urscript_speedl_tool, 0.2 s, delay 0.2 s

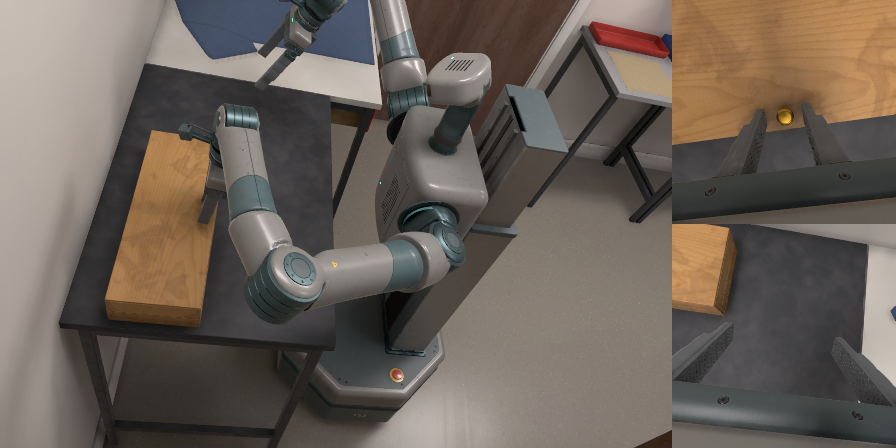R 9 843 1168, -48 88 -2, -3 1 100, 128. L -69 954 780, -17 99 -1, -2 0 100, 47. Base. Camera 1054, 18 76 63, 97 -23 0

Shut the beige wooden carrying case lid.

speedl(in_tool([0.000, 0.000, 0.000, 0.00, 0.00, 0.00]), a=5) # right
rq_move(0) # right
speedl(in_tool([-0.002, -0.003, -0.114, 0.01, 0.01, 0.00]), a=5) # left
rq_move(125) # left
set_base([0.000, 0.000, 0.00])
